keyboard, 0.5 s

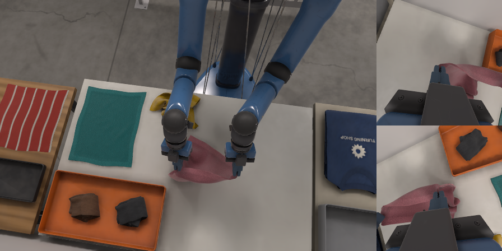R -49 987 176, 1 89 -45, -95 14 26, 3. L 159 987 156, -1 86 -52, -100 0 2, 4. Base. Camera 2039, -1 95 32, 100 1 0

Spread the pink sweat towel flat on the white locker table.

R> d71 r62 s11 k5 q2 j5 x3 L> d80 r65 s21 k3 e2 x4
